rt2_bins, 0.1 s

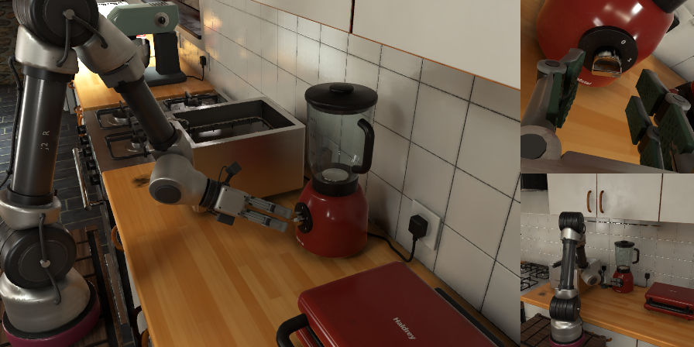R 748 -120 100, 86 -27 -44, -8 -91 41, 54. Camera 370 -898 676, 35 81 -47, 91 -40 -1

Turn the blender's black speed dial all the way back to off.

0 134 127 125 128 128 134 133
